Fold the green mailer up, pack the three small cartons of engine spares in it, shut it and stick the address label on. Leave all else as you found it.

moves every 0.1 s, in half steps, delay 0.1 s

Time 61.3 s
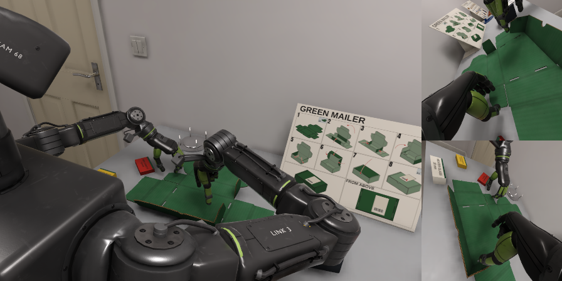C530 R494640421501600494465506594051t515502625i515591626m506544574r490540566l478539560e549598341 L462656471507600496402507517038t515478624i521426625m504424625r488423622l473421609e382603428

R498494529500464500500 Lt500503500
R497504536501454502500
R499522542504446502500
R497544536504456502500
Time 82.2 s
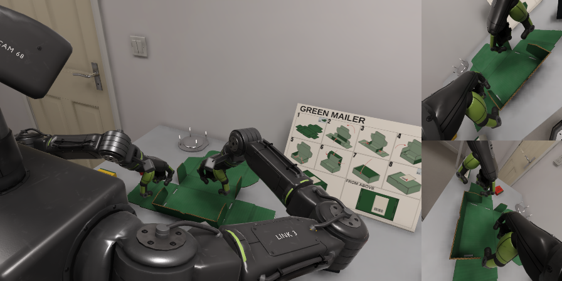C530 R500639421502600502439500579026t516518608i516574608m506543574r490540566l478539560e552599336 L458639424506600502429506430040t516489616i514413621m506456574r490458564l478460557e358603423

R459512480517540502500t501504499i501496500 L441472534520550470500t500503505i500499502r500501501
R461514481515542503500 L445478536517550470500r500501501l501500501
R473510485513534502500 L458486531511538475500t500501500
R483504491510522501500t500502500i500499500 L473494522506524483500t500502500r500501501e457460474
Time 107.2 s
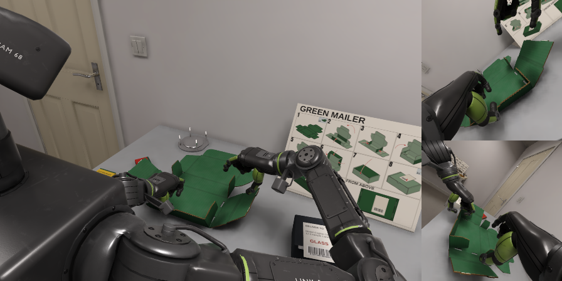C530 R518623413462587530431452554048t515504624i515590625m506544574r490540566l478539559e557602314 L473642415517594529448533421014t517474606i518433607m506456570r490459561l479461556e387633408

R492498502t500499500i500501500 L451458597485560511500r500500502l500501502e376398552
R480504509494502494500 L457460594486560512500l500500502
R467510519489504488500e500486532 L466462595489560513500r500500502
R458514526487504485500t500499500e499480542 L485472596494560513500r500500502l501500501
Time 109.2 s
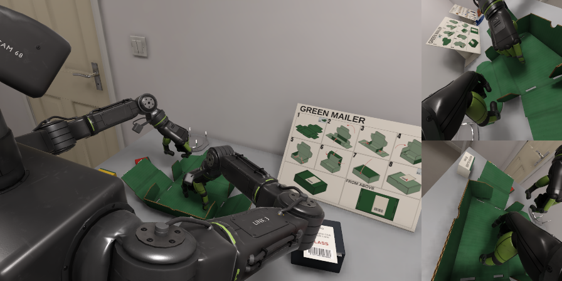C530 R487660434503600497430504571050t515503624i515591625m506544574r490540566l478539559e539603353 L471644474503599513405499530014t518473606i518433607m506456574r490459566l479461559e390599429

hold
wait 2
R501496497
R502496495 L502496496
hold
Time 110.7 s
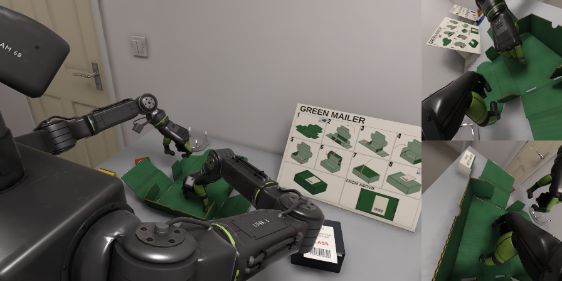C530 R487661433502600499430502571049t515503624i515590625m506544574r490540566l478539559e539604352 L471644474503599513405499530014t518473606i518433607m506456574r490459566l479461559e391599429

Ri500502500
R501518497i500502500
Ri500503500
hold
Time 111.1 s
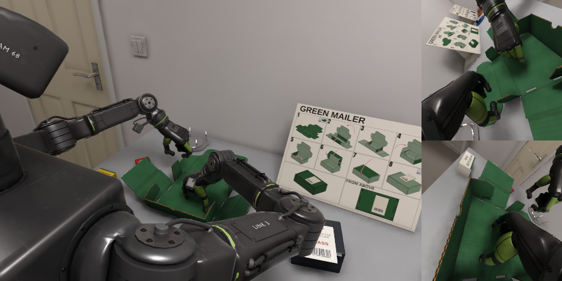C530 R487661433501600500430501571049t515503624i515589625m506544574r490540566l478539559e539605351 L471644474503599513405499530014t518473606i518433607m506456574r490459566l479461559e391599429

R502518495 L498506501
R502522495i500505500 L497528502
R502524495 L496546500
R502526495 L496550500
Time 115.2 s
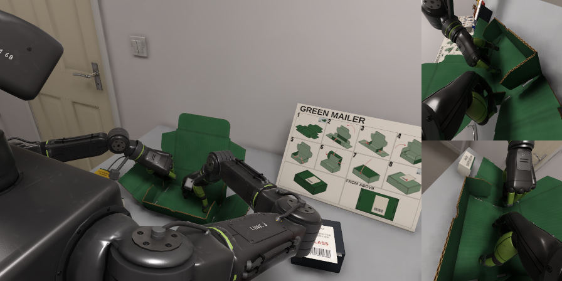C530 R487662433500600501430500572060t515494623i515593625m506543574r490540566l479539559e539606351 L462654454518589542405504530000t517462605i519448608m507455562r490457556l478458551e361610421

Rt500507501
Rt500510502i501499501
R503532498t500510501
Rt500511501i500498501
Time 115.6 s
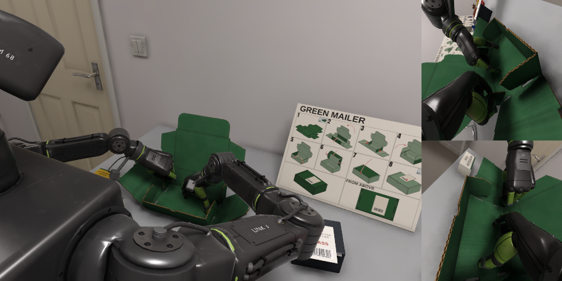C530 R487662433500600501430499572059t515495624i515594625m506543574r490540566l479539560e539606351 L462654454517589542405504530000t517461605i519449607m507455562r490457556l478458551e361610421

Rt500511501i500497501
Rt500511501
Ri500496501 L496520505499496503500
Rt500511501 L487526501498490505500
Ri500496501 L481530495498490505500
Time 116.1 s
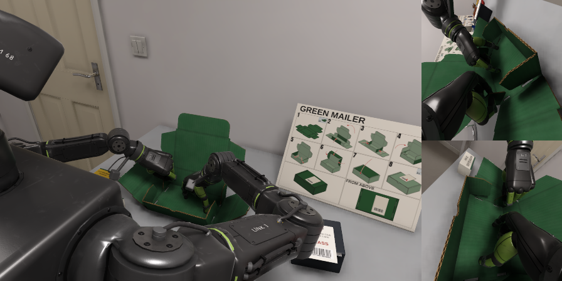C530 R487662433500600501430500571054t515499624i515594625m506543574r490540566l479539560e539606351 L462654453516589543404504528000t517461605i519449607m507455562r490457556l478458551e360611420

Rt500511501i500495501 L483534491498494504500
Rt501511501 L487532494498496504500
Lt504478485i505520485
R504532495t501511500i500494500 L493516504
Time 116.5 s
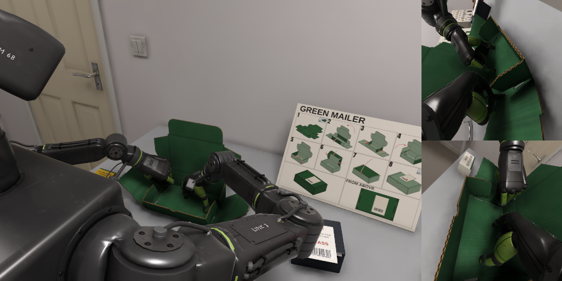C530 R487661433500600501430500571052t515501624i515593626m506543574r490540566l479539560e539605351 L460658451514589543403503525000t517462606i519449607m507455562r490457556l478458551e358612419

hold
hold
R502482496i500492501
R502432499
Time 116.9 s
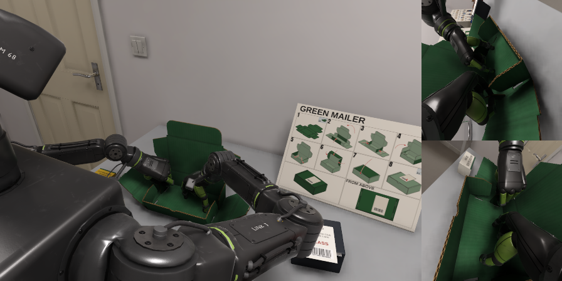C530 R487661433501600500430501571048t515506624i515594625m506543574r490540566l479539560e539605352 L460658451514589543403503525000t517462606i519448607m507455562r490457556l478458551e358612419

R498390505t500497501i500497501
R499384498498498501500t500492500i500503500e515442510
R511408475503488517500i500504500
R526438453507478533500i500504499
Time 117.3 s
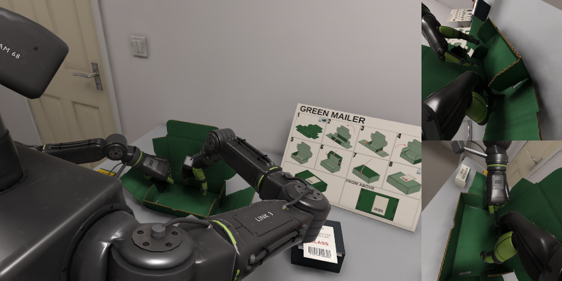C530 R487643433502600498430503571044t516507625i515588626m506543574r490540566l479539560e541596353 L460658451514589543403503525000t516462606i519448607m507455562r490457556l478458551e358612419

R541470438510472542500
R543488434512470549500
R543498434510468550500t499499500
R540500441511470547500
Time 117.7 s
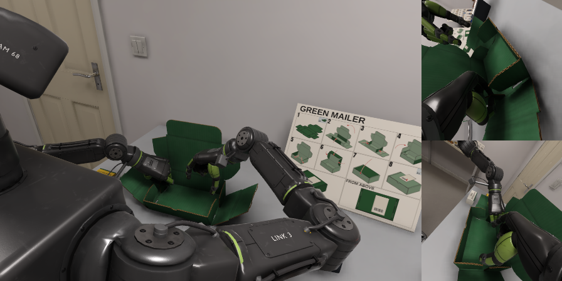C530 R493634422473596503421476556050t516503624i515591625m506543574r490540566l479539560e549601338 L460658451513589543403503524000t516462606i519448607m507455562r490457556l478458551e358612419

R523500464508480530500
hold
R497500499499498503500
hold
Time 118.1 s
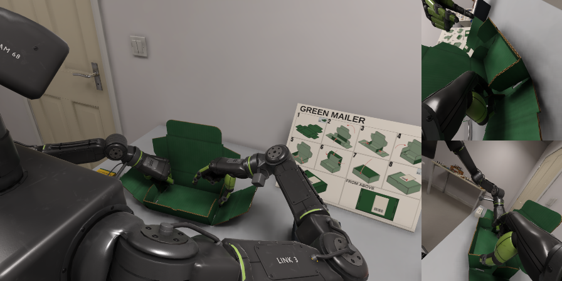C530 R498633413452588503421456542051t515502624i515592625m506543574r490540566l479539560e549608331 L460658451513589543403503524000t516462606i519448607m507455562r490457556l478458551e358612419

R499500498
Rt516509501i501509499m500500505r500500501
Rt545533494i503523494m498511531r499500517l500499506
Rt557559478i508541481m497554551r496527548l497507529
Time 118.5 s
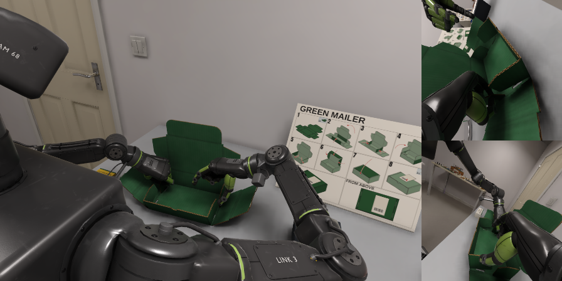C530 R498634413452588502421456542050t518503625i515593625m506543575r490540566l479539560e549608331 L460658451513589543403503524000t516462606i519448607m507455562r490457556l478458551e358612419

Rt539576460i509540476m498598530r492578547l488541544
Rt500574454i508526481m500599496r493598517l480577524
Rt484548468r496577488l481572500
Ri502505494l493543485 Lt504478484i504520486
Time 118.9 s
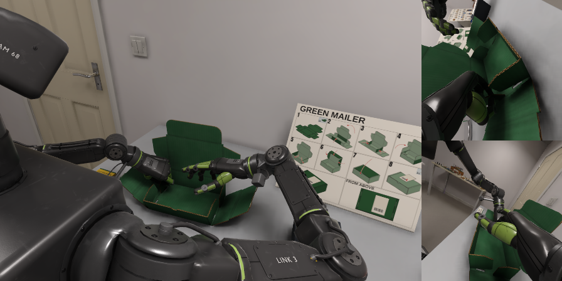C530 R498634413452588502421456542036t571590582i525639601m504643613r483622614l462593604e549608331 L460658451514589543403503524000t516462606i519448607m507455562r490457556l478458551e358612419

Rt490507496i501504496m500505494r500511491l500512491
R500502500t495503500r500506494l502506494
R498520501l501506495
R499538503500498500500
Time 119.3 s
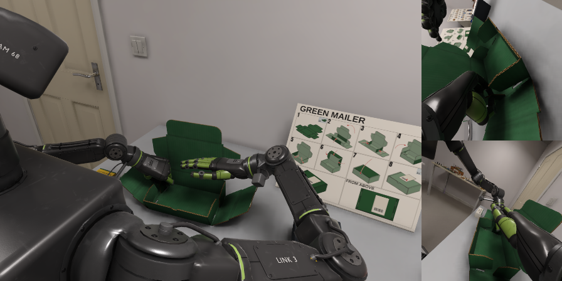C530 R498634413452588502421456542030t557604574i527644597m504653602r483643599l460620588e549609331 L460658451514589543403503524000t516462606i520448607m507455562r490457556l478458551e358612419

R500548504t501500500
R501548506501498502500t500500499l500501499
R500548504l500501498e489514509
R500548504501498502500t497501500
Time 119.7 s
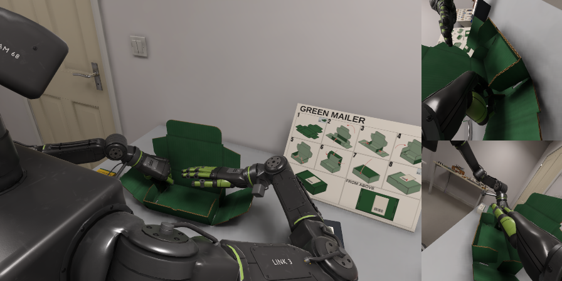C530 R498645414451587501421455541030t557603574i527644597m504653602r483645598l460623585e546613333 L460658451514589543403503524000t516462606i520448607m507455562r490457556l478458551e358612419

R498550505t494502500
R495554507t498501500l500501499
R490552506502498499500t502499500
R484544504t503499500l500501499
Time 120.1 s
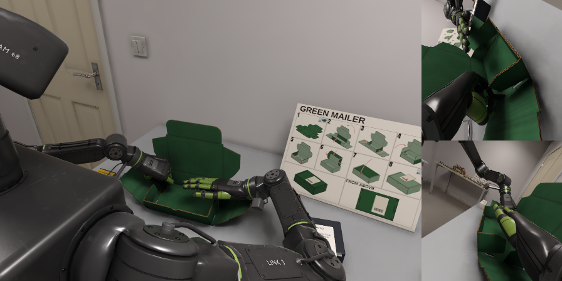C530 R498655416450587501421454540029t552605574i527644597m504653602r483645598l461622586e543617335 L460658451514589543403503524000t516462606i520448608m507455562r490457556l478458551e358612419

R488524502500500500500l499501498
R497506502
Lt504477483i504520486
Rl500501499
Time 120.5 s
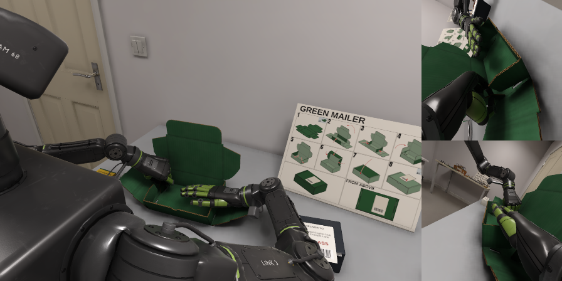C530 R496661417450587501420454539030t555604574i527644597m504653602r483645598l460622586e540619336 L460658451514589543403503524000t516462606i520448608m507455562r490457556l478458551e358612419

R499498498
Rl500502498
R499502498l500502498
R499504498
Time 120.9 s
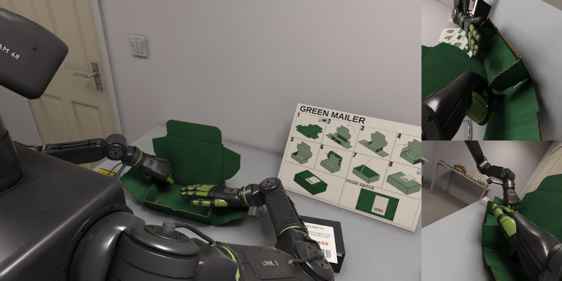C530 R496661416450587501420454539030t555604574i527644597m504653602r483645598l460623585e540619336 L460658451514589543403503524000t516462606i519448608m507455562r490457556l478458551e358612419

R499506498
R499508498
R498510501l500499501
R500512504
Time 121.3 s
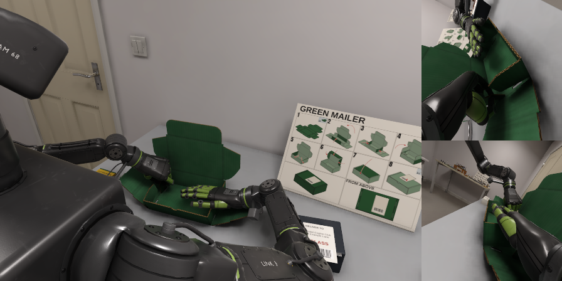C530 R496663416450587501420454539030t555604574i527644597m504653602r483645598l460624584e539620337 L460658451514589543403503524000t516462606i519448608m507455562r490457556l478458551e358612419

R501512511
R502514512
R502514512
R503512514
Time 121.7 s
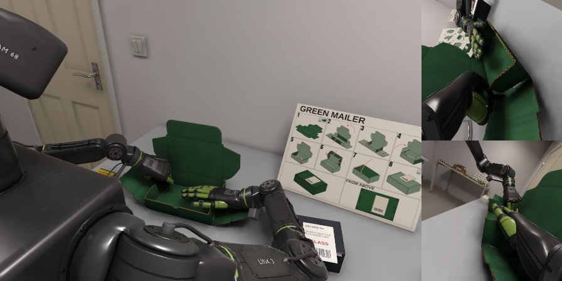C530 R496665419450587501421454539030t555604574i527644597m504653602r483645598l460623585e537620340 L460658451514589543403503524000t516462606i519448608m507455562r490457556l478458551e358612419

R501512513
R501514513
R501514513t500499501
R501514513t501499501
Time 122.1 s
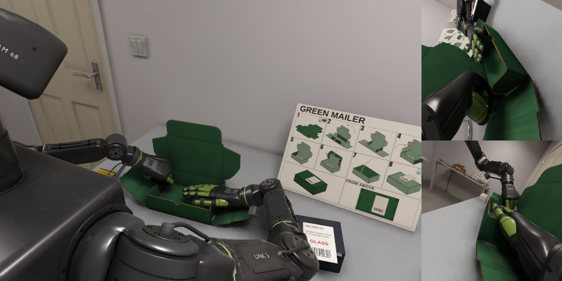C530 R497666422450587501420454539029t555604574i527644597m504653602r483645598l460623585e535620344 L460658451514589543403503524000t516462606i519448608m507455562r490457556l478458551e358612419

R500514509
Rt499500501
Rt499500501
Rt499500501
